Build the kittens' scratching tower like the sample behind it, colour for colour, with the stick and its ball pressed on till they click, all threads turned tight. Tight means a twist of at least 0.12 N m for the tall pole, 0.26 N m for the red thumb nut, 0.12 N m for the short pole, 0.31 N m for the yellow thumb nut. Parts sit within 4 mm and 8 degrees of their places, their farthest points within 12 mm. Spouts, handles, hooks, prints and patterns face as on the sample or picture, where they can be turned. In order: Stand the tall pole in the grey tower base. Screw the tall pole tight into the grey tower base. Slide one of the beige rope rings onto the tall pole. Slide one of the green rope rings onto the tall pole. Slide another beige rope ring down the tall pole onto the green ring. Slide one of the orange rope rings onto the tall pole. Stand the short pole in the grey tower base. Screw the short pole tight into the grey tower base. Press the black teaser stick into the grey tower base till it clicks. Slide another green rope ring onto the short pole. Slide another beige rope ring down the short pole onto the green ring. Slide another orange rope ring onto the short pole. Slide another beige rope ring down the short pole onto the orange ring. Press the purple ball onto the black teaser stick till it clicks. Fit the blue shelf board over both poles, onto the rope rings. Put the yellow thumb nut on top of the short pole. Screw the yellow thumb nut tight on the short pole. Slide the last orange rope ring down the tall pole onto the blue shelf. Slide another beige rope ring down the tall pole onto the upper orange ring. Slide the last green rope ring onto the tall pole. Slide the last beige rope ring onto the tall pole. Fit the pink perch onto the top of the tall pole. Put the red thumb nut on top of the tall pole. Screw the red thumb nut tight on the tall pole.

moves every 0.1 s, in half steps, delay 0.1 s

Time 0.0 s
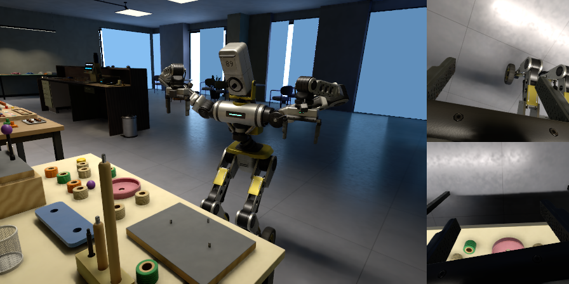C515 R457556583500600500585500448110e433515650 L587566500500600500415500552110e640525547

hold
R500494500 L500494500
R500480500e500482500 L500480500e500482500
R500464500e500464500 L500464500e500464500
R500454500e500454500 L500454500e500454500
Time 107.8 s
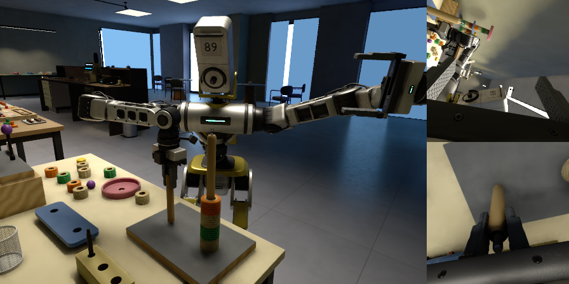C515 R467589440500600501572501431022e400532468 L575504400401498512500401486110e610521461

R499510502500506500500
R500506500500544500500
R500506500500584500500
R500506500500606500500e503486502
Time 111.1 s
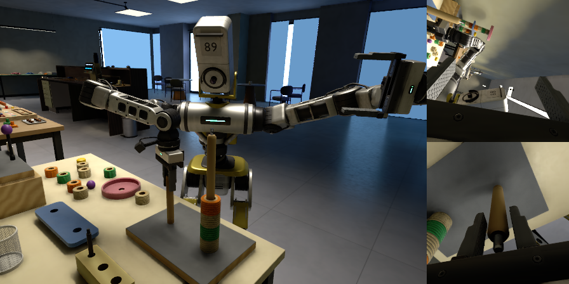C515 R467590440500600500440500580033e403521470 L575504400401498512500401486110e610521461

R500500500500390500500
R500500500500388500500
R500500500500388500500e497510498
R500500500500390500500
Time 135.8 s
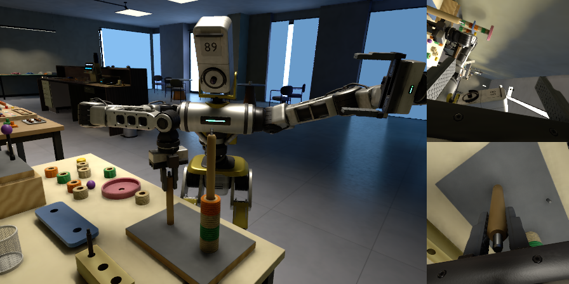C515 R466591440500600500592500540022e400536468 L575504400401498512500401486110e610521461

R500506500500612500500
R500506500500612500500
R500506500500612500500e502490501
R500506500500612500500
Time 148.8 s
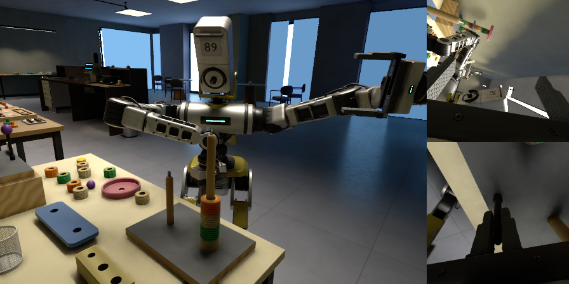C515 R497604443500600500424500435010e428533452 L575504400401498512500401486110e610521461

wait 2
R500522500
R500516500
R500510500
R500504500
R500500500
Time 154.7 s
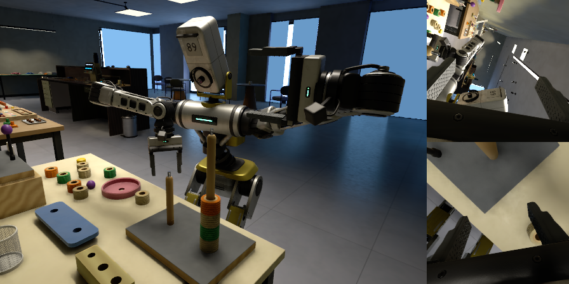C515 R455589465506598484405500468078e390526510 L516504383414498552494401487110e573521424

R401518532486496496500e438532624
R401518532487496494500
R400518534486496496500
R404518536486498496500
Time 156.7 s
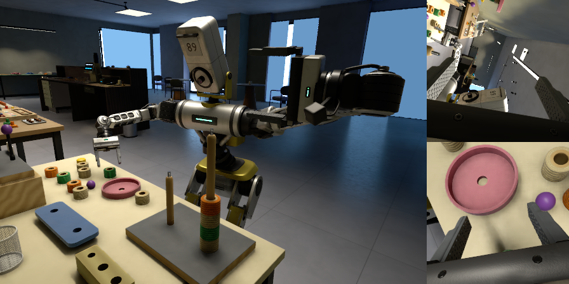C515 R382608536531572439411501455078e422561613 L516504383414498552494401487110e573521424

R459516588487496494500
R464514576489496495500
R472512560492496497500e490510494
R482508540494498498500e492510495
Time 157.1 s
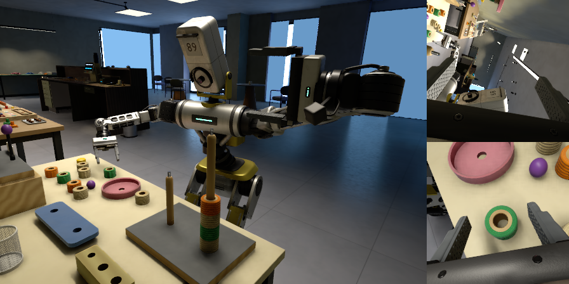C515 R375610551535566434412500453078e423562613 L516504383414498552494401487110e573521424

R488506526e493506496
R494502513
hold
hold
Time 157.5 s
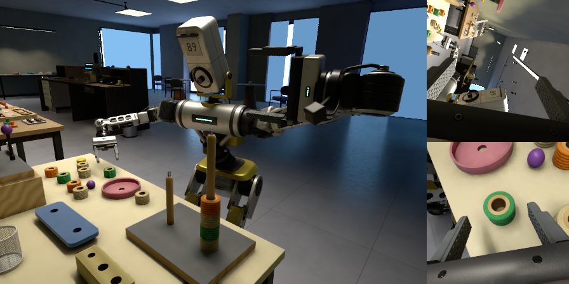C515 R373611556536564432412499453078e422564612 L516504383414498552494401487110e573521424

hold
hold
R503510492
R507522485
R512536477501498498500
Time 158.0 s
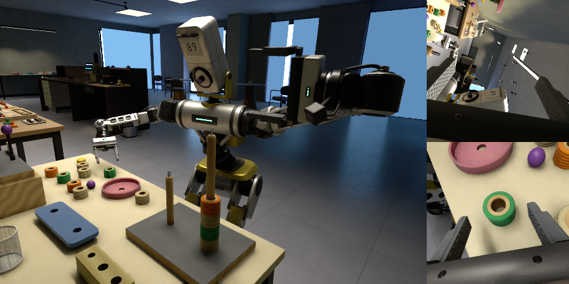C515 R374613554536565433412500453078e422564612 L516504383414498552494401487110e573521424

R516546470
R516544470
R513536475
R509528482
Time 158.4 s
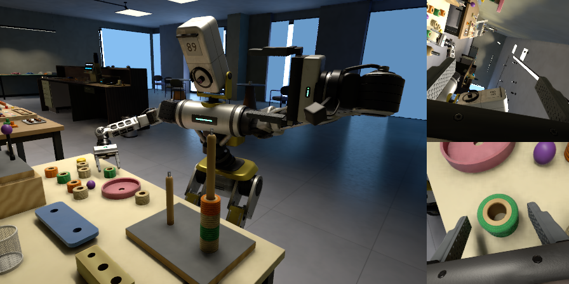C515 R377622549537564433412501452078e421566611 L516504383414498552494401487110e573521424

R506520487
R504510493
hold
hold
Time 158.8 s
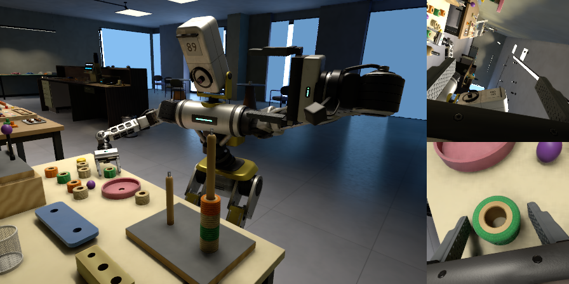C515 R378625547537564433412500452078e421567610 L516504383414498552494401487110e573521424

R499500502498500499460
R499500502498500499460
R500500500500500500460
R500500500500500500490
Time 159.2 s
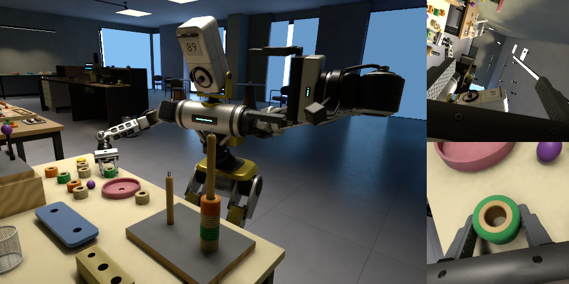C515 R378625547537564433412500452054e421567610 L516504383414498552494401487110e573521424

R500500500500500500490
R500500500500500500490
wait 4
R500488500e506504502
R502472497
R510452485500498500500
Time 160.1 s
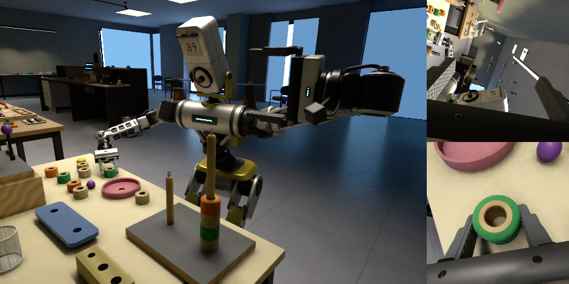C515 R378624547537564433412500452054e421568610 L516504383414498552494401487110e573521424

R521442471500494500500
R536444450500488500500
R551450430500484500500e489490498
R558456419498480499500e479496492
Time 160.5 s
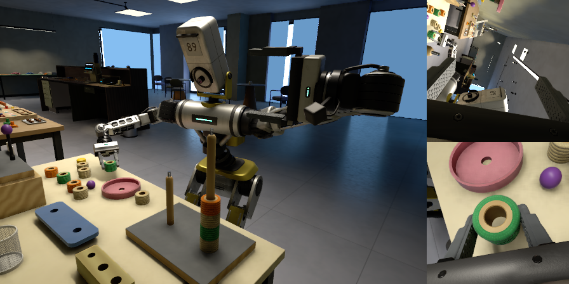C515 R384612539541565436415500447054e421564612 L516504383414498552494401487110e573521424

R561460415498480499500e469494485
R562460414498480499500e459492479
R562460414500480500500e451488473
R562462414500480500500e443488466
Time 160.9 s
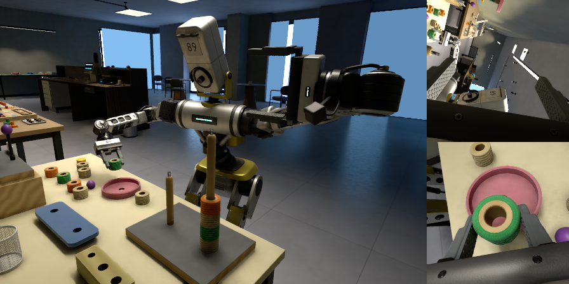C515 R397603520550564442424500434054e413562607 L516504383414498552494401487110e573521424

R561462415498480499500
R561460415498480499500
R560460413498482499500
R560460413500482500500
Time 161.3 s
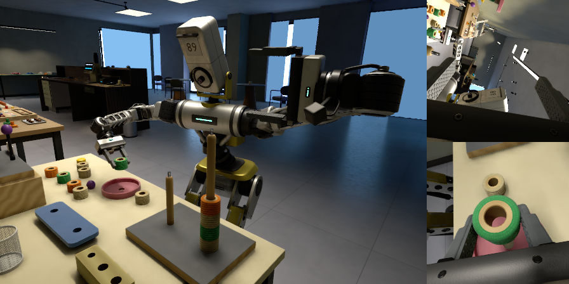C515 R409596504558564450434501425054e402558600 L516504383414498552494401487110e573521424

R562460414500480500500
R560460413497480501500
R559460414498480499500
R559460414498482499500e457440385
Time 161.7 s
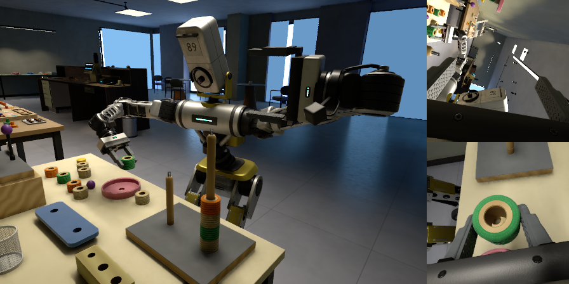C515 R424587483565564460448501415054e383545574 L516504383414498552494401487110e573521424

R558460411498482499500
R558460411497480501500
R560460413498480499500
R559460414498482499500
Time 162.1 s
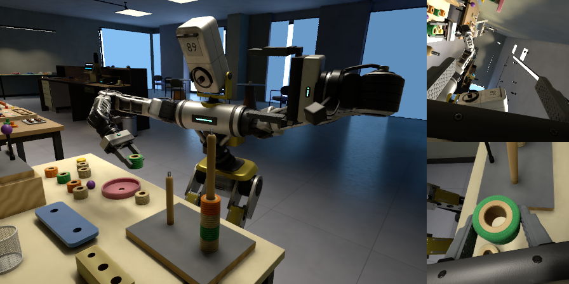C515 R437578465571564471461501408054e379533547 L516504383414498552494401487110e573521424

R555462417498482499500e518466381
R549466427498484499500
R541472438497488501500
R528480459500492500500
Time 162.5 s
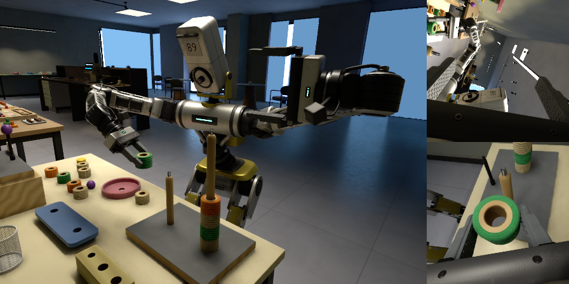C515 R447572450574564479472501404054e382528529 L516504383414498552494401487110e573521424

R516488475500494500500
hold
R502498497
hold
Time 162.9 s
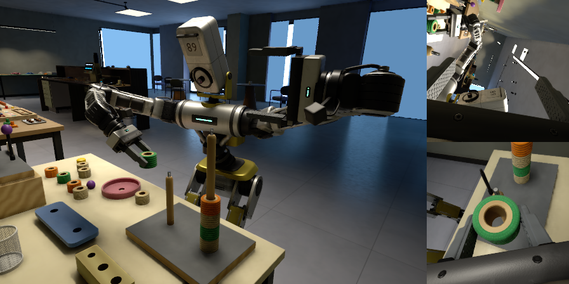C515 R452569444575564482477500403054e385527521 L516504383414498552494401487110e573521424

hold
hold
R511500498
R528500494
R550500489
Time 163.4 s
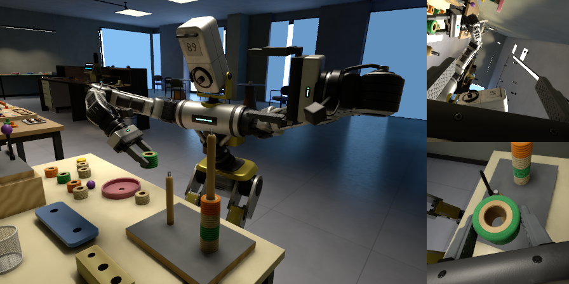C515 R455569443575564482477500403054e385527519 L516504383414498552494401487110e573521424

R562502485e522480464
R562506485e523484463
R552512488
R532526494
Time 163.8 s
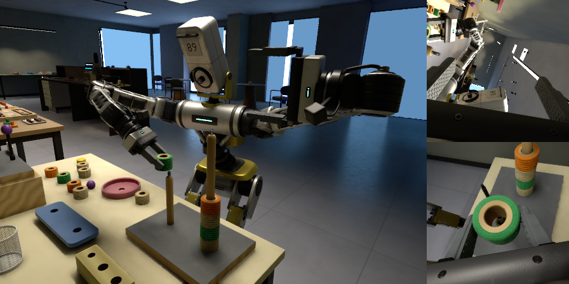C515 R467570440575564482477500403054e390524511 L516504383414498552494401487110e573521424

R511540498
R500556500
R500570500
R500588500
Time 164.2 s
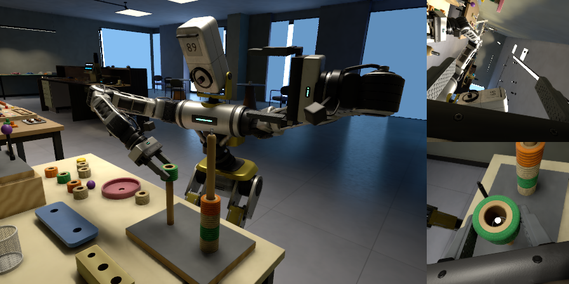C515 R469579440575564482477500403054e390528509 L516504383414498552494401487110e573521424

R498604499
R497612501e503554481
R499612502e503556483
R500598500
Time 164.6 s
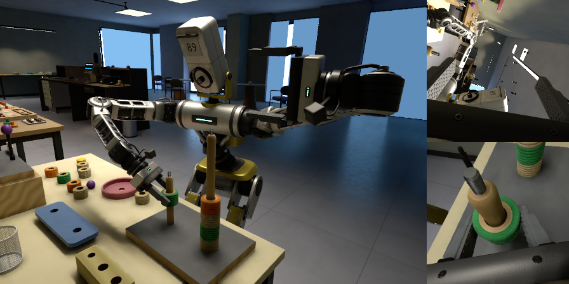C515 R469602440575564482477500403054e390539506 L516504383414498552494401487110e573521424

R500584500499502502500
R500558500
R500532500
hold
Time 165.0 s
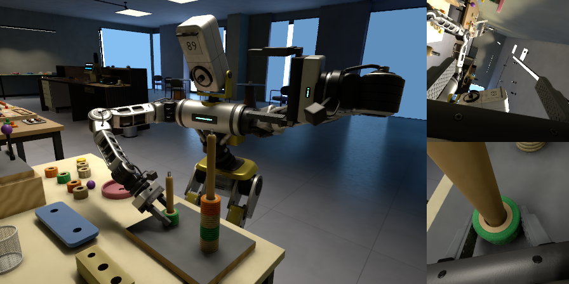C515 R469618440574564482476500403054e391551503 L516504383414498552494401487110e574520424

hold
hold
R500502500500500500518
hold
hold
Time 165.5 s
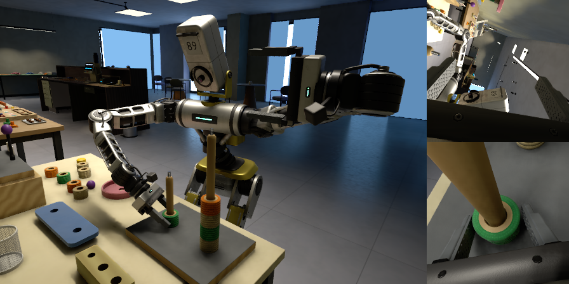C515 R469619440575564482476500403072e391551503 L516504383414498552494401487110e574520424

hold
R494496501
R483490504
R463482510
R443472519
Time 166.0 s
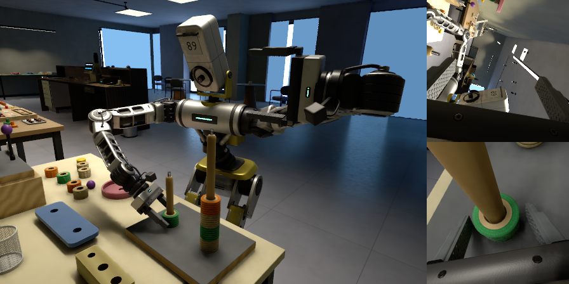C515 R467618440574564482476500403072e390551504 L516504383414498552494401487110e574520424

R431472534
R431480556
R434490574
R435496584e469488594
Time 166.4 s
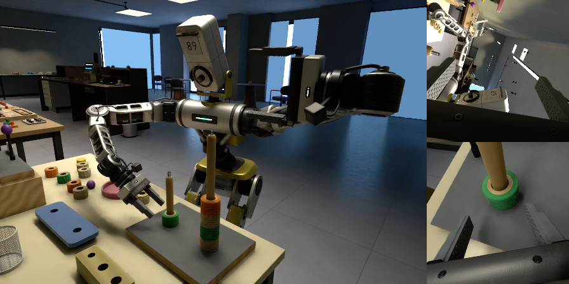C515 R452612450574564481476500403072e381548522 L516504383414498552494401487110e574520424

R436498590e476488598
R437498593
R437500593502498501506
R436500590
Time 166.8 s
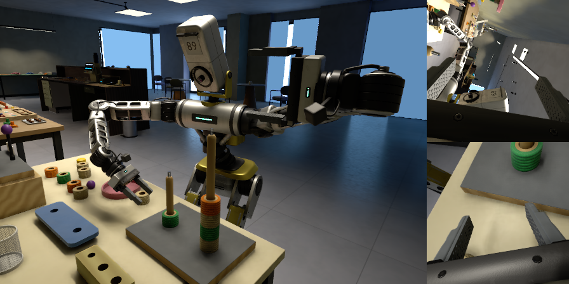C515 R438612469574564481476500403072e377546545 L516504383414498552494401487110e574520424

R442500581
R451500571
R464500553
R476500534
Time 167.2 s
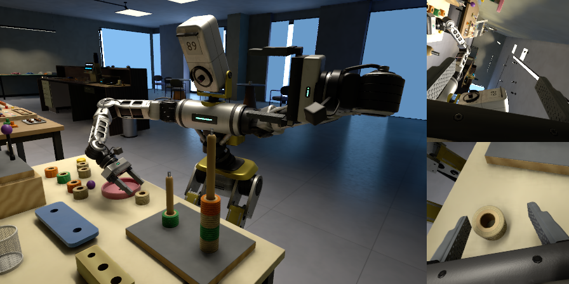C515 R427612484574564482476500403078e379547560 L516504383414498552494401487110e574520424

R487500518
hold
R499500502
R500500500
